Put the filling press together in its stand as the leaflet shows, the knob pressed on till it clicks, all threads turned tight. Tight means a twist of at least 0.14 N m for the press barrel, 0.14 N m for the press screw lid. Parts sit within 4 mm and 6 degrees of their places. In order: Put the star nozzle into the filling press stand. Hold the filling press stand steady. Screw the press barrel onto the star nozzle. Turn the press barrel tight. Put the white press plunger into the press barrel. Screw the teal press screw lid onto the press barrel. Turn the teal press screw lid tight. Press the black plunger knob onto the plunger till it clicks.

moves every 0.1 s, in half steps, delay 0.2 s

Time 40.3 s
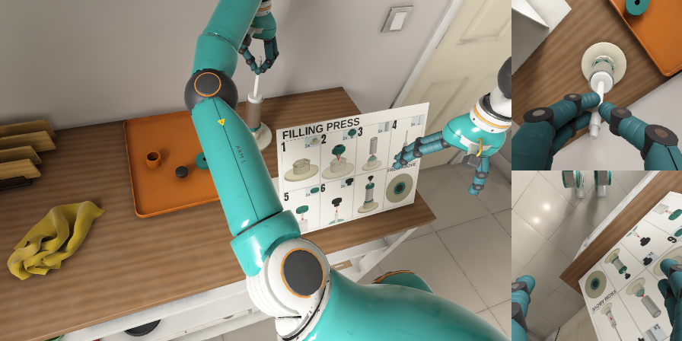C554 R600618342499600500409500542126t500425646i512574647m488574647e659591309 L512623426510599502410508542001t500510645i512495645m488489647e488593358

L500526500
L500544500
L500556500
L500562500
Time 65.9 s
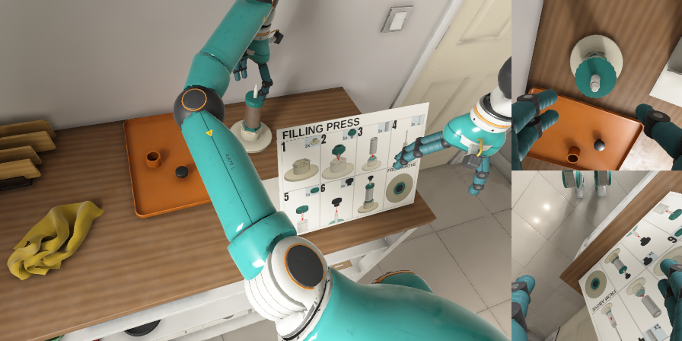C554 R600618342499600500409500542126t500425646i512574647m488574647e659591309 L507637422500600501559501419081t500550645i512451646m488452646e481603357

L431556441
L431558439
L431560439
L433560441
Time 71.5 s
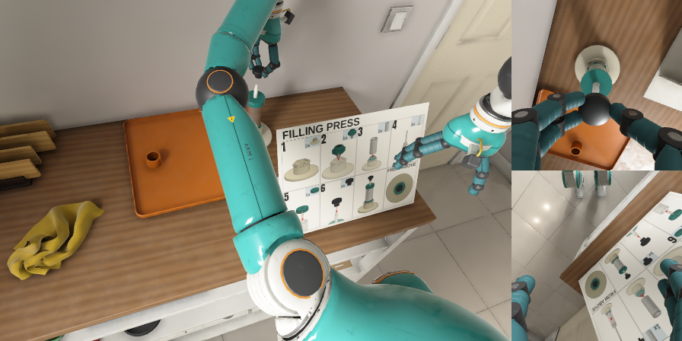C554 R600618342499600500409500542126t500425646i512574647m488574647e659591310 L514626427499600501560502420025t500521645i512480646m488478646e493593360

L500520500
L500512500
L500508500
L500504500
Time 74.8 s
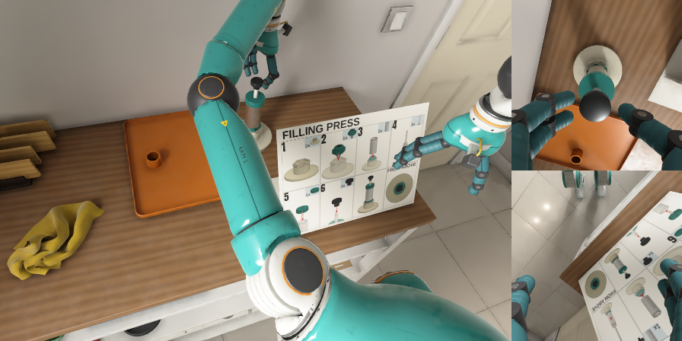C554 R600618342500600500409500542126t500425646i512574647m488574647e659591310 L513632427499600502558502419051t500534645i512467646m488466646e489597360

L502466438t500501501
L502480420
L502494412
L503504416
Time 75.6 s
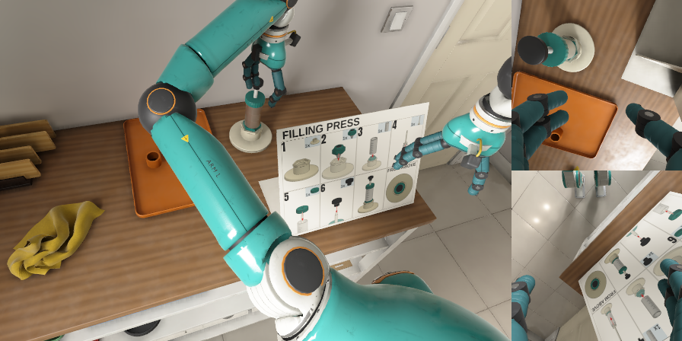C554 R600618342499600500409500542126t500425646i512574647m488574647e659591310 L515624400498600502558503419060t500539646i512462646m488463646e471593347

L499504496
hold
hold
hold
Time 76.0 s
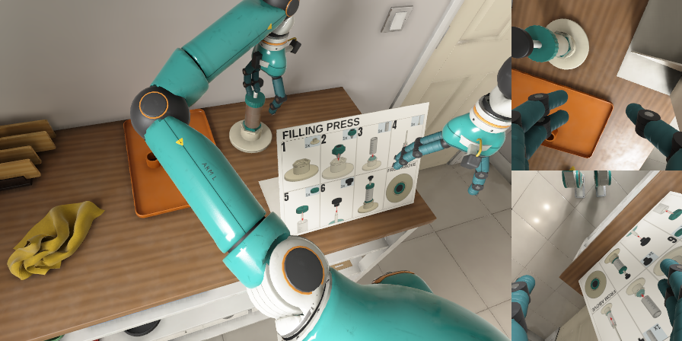C554 R600618342499600500409500542126t500425646i512574647m488574647e659591310 L515625397499600502558502419060t500540646i512462647m488463646e469593345

hold
hold
hold
hold
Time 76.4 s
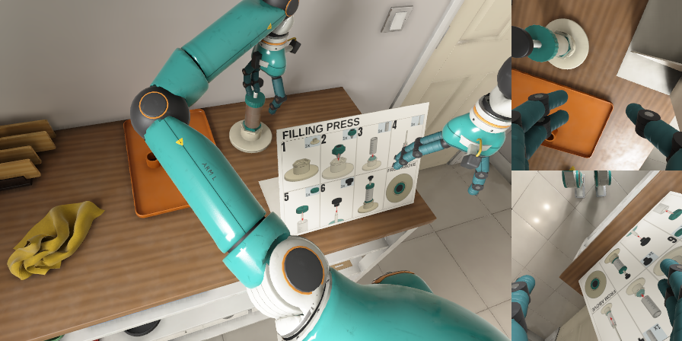C554 R600618342499600500409500542126t500425646i512574647m488574647e659591310 L515625397499600501558502419060t500539646i512462647m488463646e469593345

hold
hold
hold
hold
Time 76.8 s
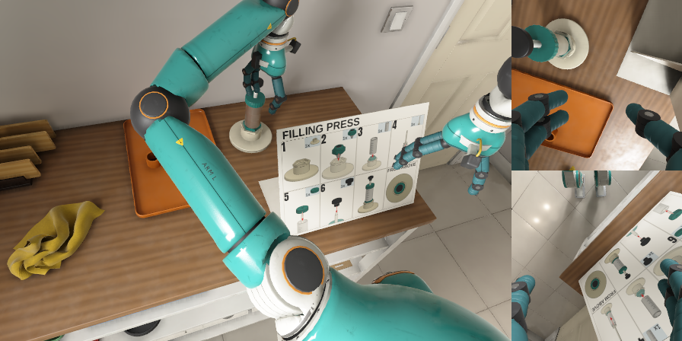C554 R600618342499600500409500542126t500425646i512574647m488574647e659591310 L515625397499600501558502419060t500540646i512462647m488463646e469593345

done
